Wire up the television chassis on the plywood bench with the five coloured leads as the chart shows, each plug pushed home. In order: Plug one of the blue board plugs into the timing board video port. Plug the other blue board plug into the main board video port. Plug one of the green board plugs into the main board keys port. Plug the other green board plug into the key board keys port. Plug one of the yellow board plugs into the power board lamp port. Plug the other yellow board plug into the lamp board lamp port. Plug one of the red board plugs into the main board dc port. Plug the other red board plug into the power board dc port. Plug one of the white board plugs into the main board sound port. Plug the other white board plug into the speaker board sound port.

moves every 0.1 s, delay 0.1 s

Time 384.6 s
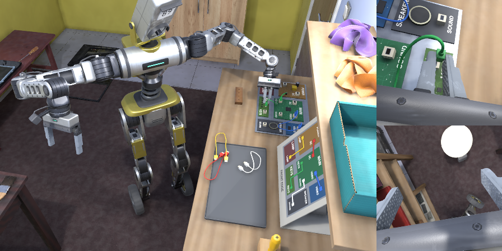C544 R394705435496595469408509538110e346685494 L597772570486567427402500519011e546711645

L501510499
L500507499
L500504499
L500502500
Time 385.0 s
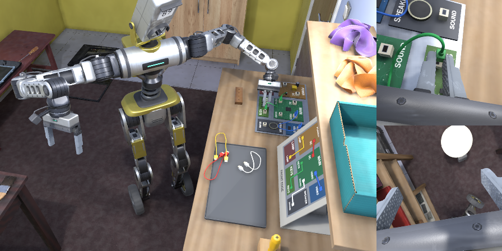C544 R394705435496595469408509538110e346685494 L598776570486566427402500519011e547713643

hold
hold
L500502501
L500504501
L500505501
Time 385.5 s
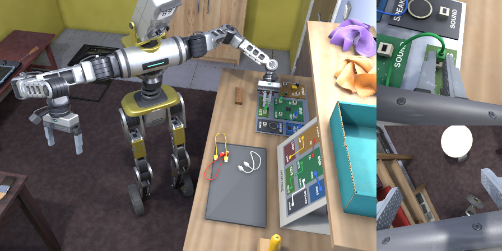C544 R394705435496595469408509538110e346685494 L598777570486567427402500519011e547713643

L500505500
L500507500
L500510500
L500513501
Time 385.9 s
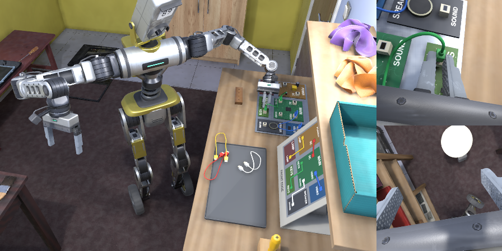C544 R394705435497595469408509538110e346684494 L598778570486566426402500519011e547715643

L500515501
L500512501
L500511501
L500507501
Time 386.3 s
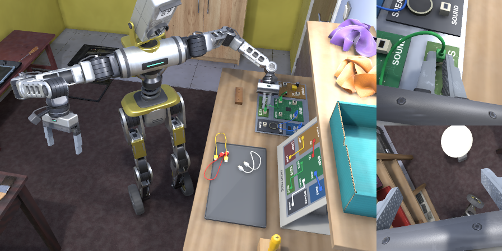C544 R393705435497595469408509538110e346684494 L598780570486565425402501519011e547716642

L500503501
L500501501
L500499500
hold
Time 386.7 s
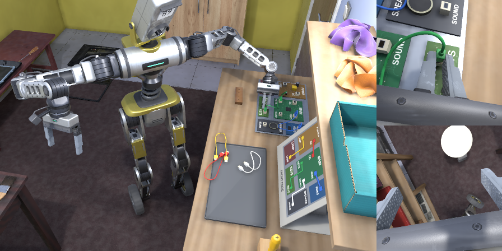C544 R394705435496595469408509538110e346685494 L598780570486566426402500519011e547715642

hold
hold
L501499501500500500519
hold
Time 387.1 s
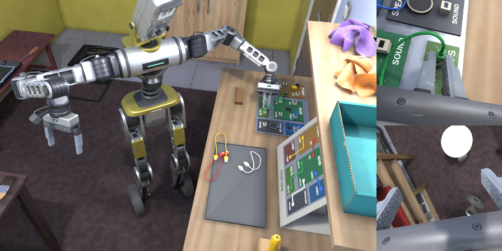C544 R394705435496595469408509538110e346685494 L598780570486567427402500519011e547715643

hold
hold
L499499501
L500495504
L501490507
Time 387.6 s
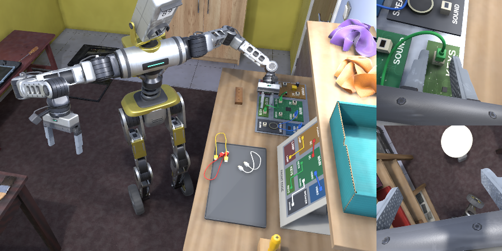C544 R394705435496595469408509538110e346685494 L598779570486567427402500519030e547715643

L502487508
L502488508
L501493506
hold
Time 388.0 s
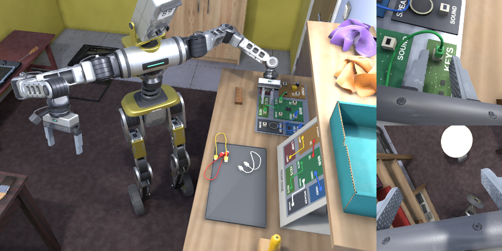C544 R394705435496595469408509538110e346685494 L598774573486567427402500519030e546713644

hold
hold
L502490505500501499500
L504480510500502497500
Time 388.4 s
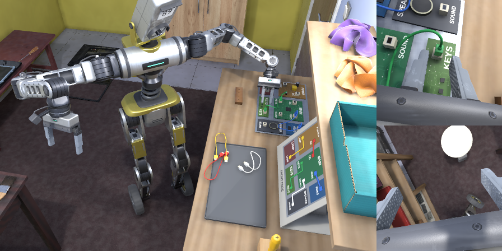C544 R394705435496595469408509538110e346685494 L598773574486567427402500519030e545712645

L505471510500506493500
L507464506499510489500
L508463501499513486500
L509465497500514485500
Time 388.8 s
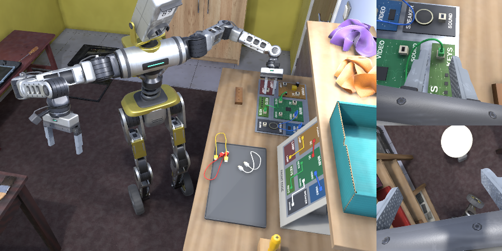C544 R394705435496595469408509538110e346685494 L601760578487568428405513530030e544709646

L509466493500514485500
L509466491499514486500
L509469491499512487500
L509472490500510489500
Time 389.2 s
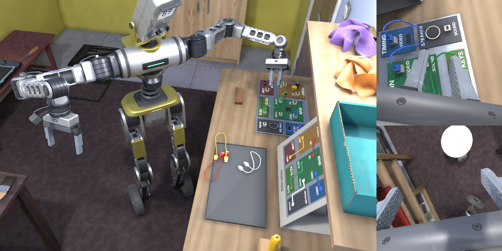C544 R394705435496595469408509538110e346685494 L605744575487571431419533549030e547706645

L507477491500508493500
L505483493500505495500
L503491497
hold
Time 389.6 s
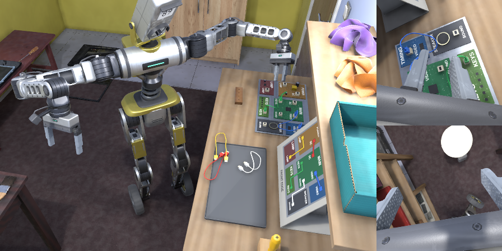C544 R394705435496595469408509538110e346685494 L608735572488573432428541556030e551704643

L500500500
hold
B500500502
B500500511
B500500528
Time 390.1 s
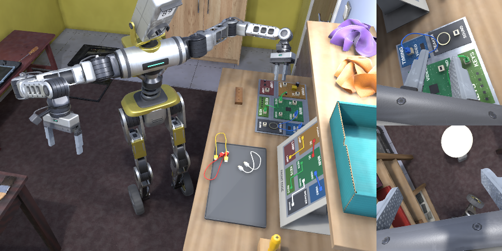C544 R395705435497595469408509538110e346685494 L608735573488573432428541556030e551703643

R501500500 L500500501 B500500544
R502500500 L500500502 B500500552
B500500548
B500500534
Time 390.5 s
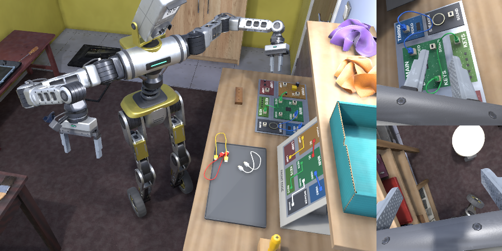C544 R414705429501595469404509525110e356684482 L606735594497573431421541546030e542703654

L500500499 B500500515
R498500500 L500500498
hold
hold
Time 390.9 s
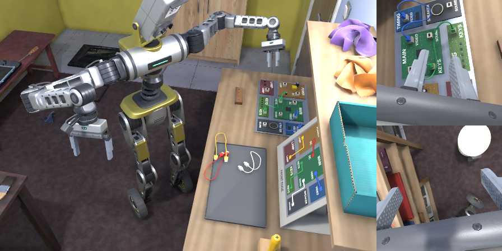C544 R419705427502595469403509521110e362684476 L605735600500572431419541542030e536703660

hold
hold
L494501488500503497500
L487503474500508493500
L480505462499512489500
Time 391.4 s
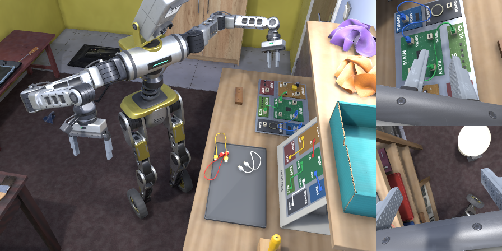C544 R419705427502595469403509521110e362685476 L604736598500573431421542544030e536704660

L476506454499515486500
L474506450499518485500
L474506450499519484500
L476506452498519483500
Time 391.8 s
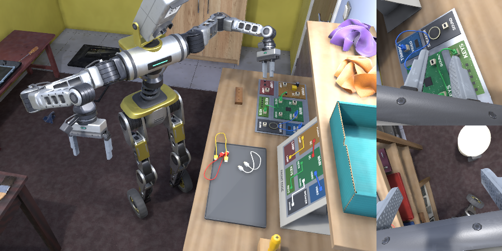C544 R419705427502595469403509521110e362685476 L595738579499572431442556559030e537705659

L477506454498519483500e516503490
L477505456498519483500
L478505457498519483500
L478505458498519484500
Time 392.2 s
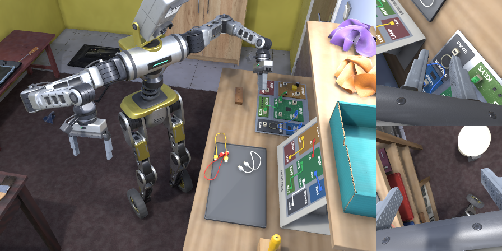C544 R419705427502595469403509521110e362685476 L585741558497571430477568570030e544705655

L478505459498519484500
L479505459498519483500
L479506460498519483500
L479506460497518483500
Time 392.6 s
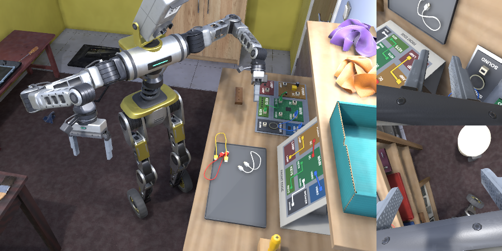C544 R419705427502595469403509521110e362685476 L575743539494571429516570569030e556701647

L480505460497518482500
L479505460497518482500
L479506460497518483500
L477508461497517483500
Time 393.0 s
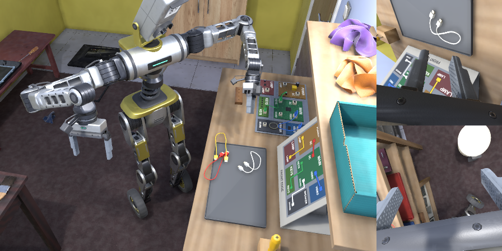C544 R419705427502595469403509521110e362685476 L566745521493570429552563557030e568696632

L476509462497517482500e518490454
L475512466496517481500e515492456
L476515472496516481500
L476518483497515481500
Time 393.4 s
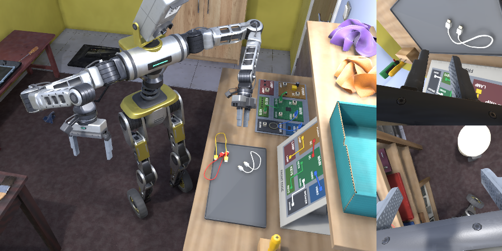C544 R419705427502595469403509521110e362685476 L556750505493568427580547536030e576692612

L479520493496515480500
L481522502496515480500
L483523506496515480500
L486525506496513482500
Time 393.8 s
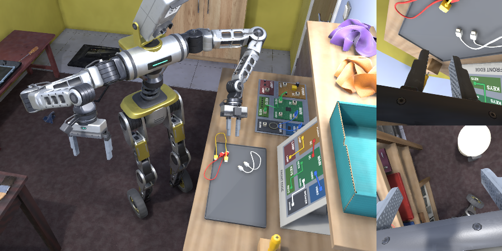C544 R419705427502595469403509521110e362684476 L546759501496567426597522514030e578696602

L488526504497510485500
L492525500499506491500
L496521498
L499513498
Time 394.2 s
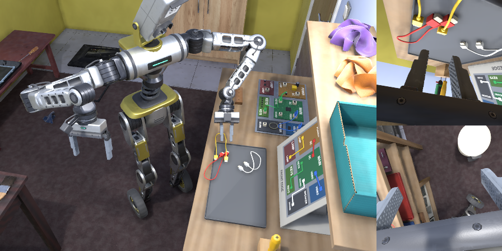C544 R419705427502595469403509521110e362684476 L541770502498564424600500498030e578704598

hold
L500500500
hold
L500500500
L500502495505501500500
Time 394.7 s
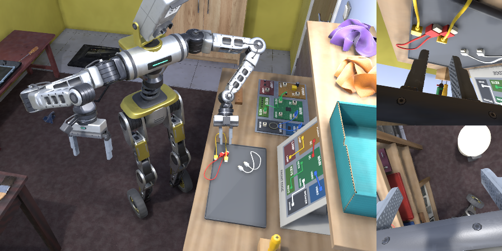C544 R419705427502595469403509521110e362684476 L540773502498565424600500498030e578706597

L501505491510502499500
L501506488513503499500
L501506488515504499500
L501505488514503499500
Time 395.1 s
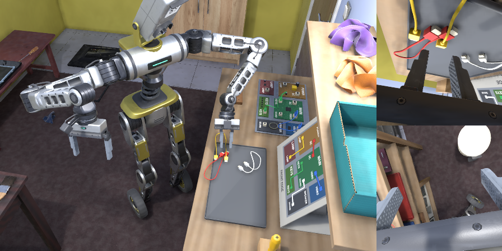C544 R419705427502595469403509521110e362684476 L541775498496575434600500494030e578700588

L501505489511502499500
L501505490e496496482
L501505491502500500500e498505491
L500504495e499505495
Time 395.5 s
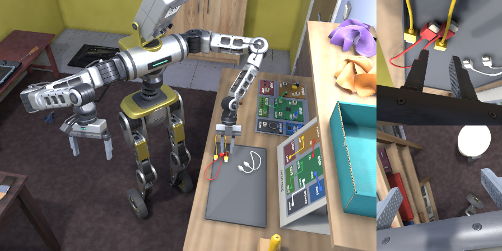C544 R419705427502595469403509521110e362684476 L541777493495583445600500492030e577693575

Le500502498
hold
hold
L500506499500501500496
L500512497
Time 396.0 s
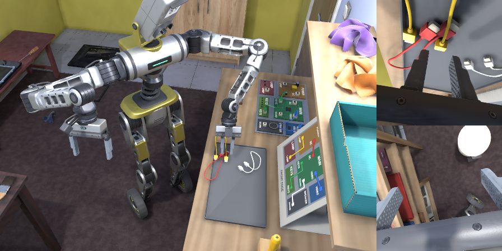C544 R419705427502595469403509521110e362685476 L541778492495583445600500492030e576694574

L500514497
L500512498
L500509499
L500505499
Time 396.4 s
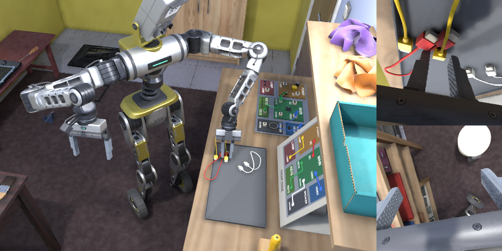C544 R419705427502595469403509521110e362685476 L541783491495584445600500491026e576698572

L500502499
hold
hold
hold
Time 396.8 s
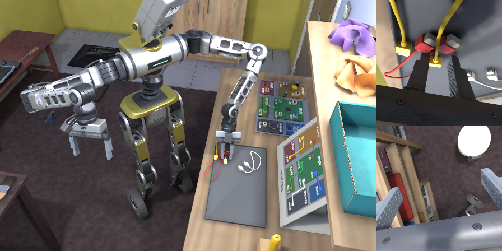C544 R419705427502595469403509521110e362685476 L541784490495583445600500491026e576699572

L500491500500500500504
L500481501
L501475508
L502476517
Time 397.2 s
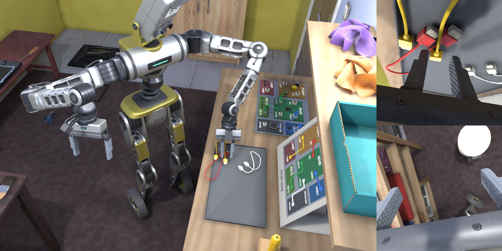C544 R419705427502595469403509521110e362685476 L541781490495583445600500491030e576696573

L502479519
L501484516
L501491509
hold
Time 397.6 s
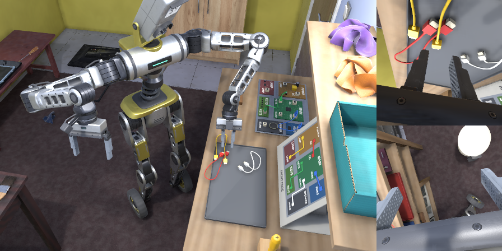C544 R419705427502595469403509521110e362685476 L542771498495583445600500491030e578690582

hold
hold
L500496498500499499500
L500493497501497498500
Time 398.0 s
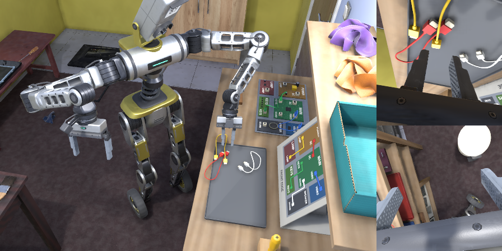C544 R419705427502595469403509521110e362685476 L542771498495584445600500491030e578690582

L500498499500499499500
L500505502500501501500
L500505503500501502500
hold
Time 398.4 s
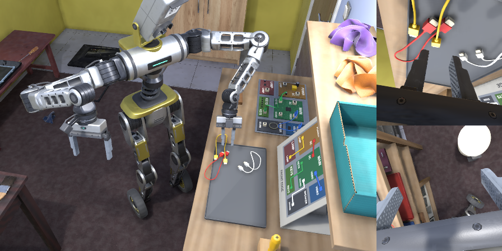C544 R419705427502595469403509521110e362685476 L542770498496584445600499492030e578689582

hold
hold
L498507492497498500500
L497513484495496500500
L496515481495496500500
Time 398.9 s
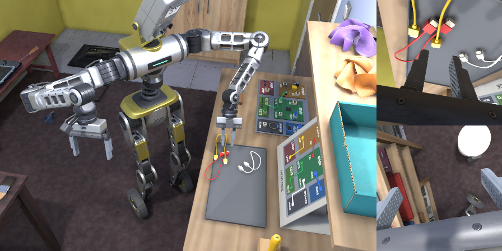C544 R419705427502595469403509521110e362685476 L542771497496583444600500493030e578691581

L497513483495496500500
L497511487
L498507492
L499503496
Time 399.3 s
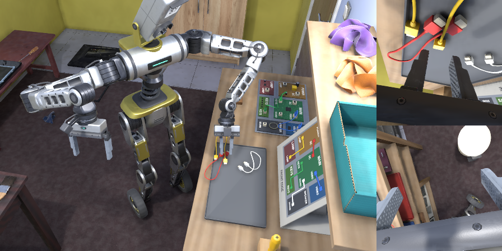C544 R419705427502595469403509521110e362685476 L540777490499579439600500498030e577699576

hold
hold
L500506498500500500496
L500512496
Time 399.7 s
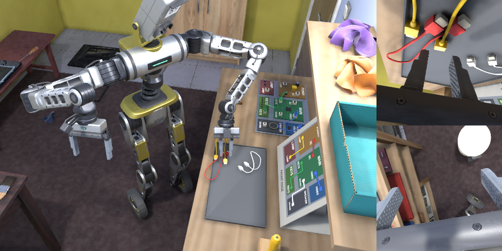C544 R419705427502595469403509521110e362685476 L540778489499579439600500498030e576700575

L500513496
L500511497
L500508499499500500500
L500505499
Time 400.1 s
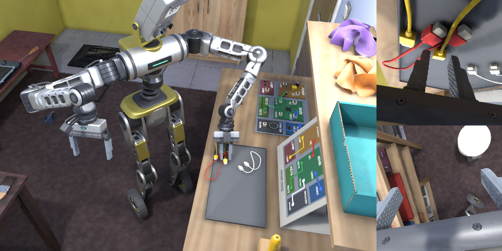C544 R419705427502595469403509521110e362685476 L540783487499579439600500498026e575703573

hold
hold
hold
hold
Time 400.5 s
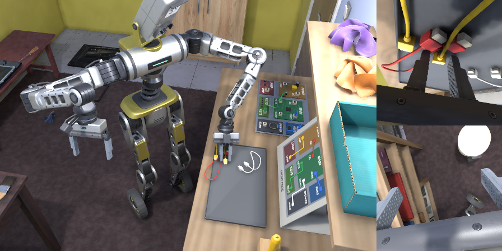C544 R419705427502595469403509521110e362685476 L540785487499579438600500498026e575704573

L500501500500500500474
hold
hold
hold
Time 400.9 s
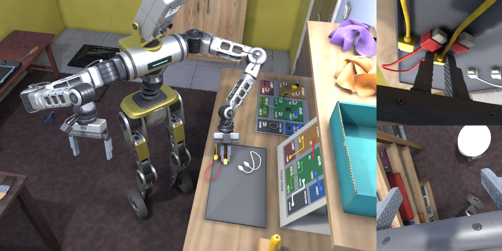C544 R419705427502595469403509521110e362685476 L540785487499578438600500498016e575704573

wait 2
L501488500
L501474500
L500460501500500501500
L500452502499499502500
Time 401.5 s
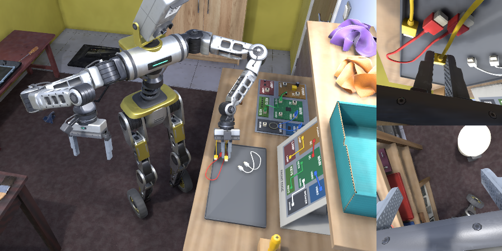C544 R419705427502595469403509521110e362685476 L540777487499579438600500498016e576701574

L501446504497498503500
L501443507496498504500
L502442509496497505500
L503443510496497506500
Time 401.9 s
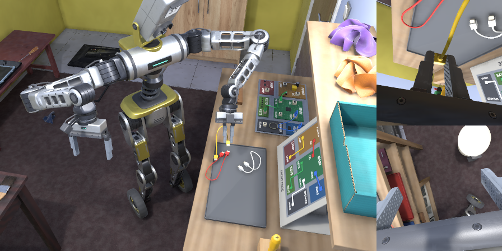C544 R419705427502595469403509521110e362685476 L541753490497575434600505501016e578688582

L504444511495497506500
L504444512495497506500
L504444513495497506500
L505443513495497506500
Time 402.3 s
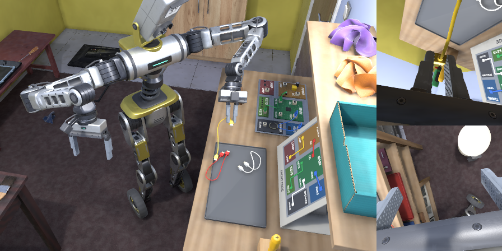C544 R419705427502595469403509521110e362685476 L542728495494570429599514506016e577680597

L505443513496498506500
L504445513496498505500
L504451511497498504500e495493517
L503459509497499504500e495493512
